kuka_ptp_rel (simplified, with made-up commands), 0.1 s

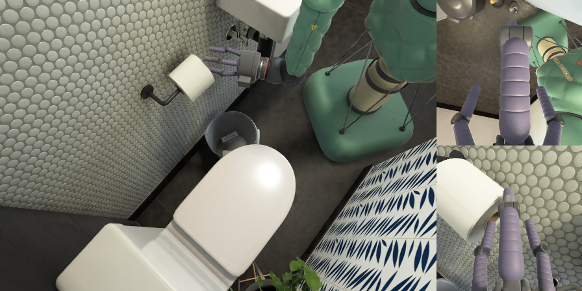R joints 80 18 63 73 -144 88 109, 1 -757 803, -44 -90 0, -37 19 91, 55. L joints -8 4 16 110 -24 55 23, 430 180 994, 0 0 -100, 0 -100 0, 102. Torso joints 162. Camera 493 -793 1460, -32 0 -95, 21 98 -7

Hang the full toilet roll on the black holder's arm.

R: PTP_REL {A1 0.26, A2 -0.77, A3 -0.28, A4 0.13, A5 0.22, A6 -0.33, A7 0.63}
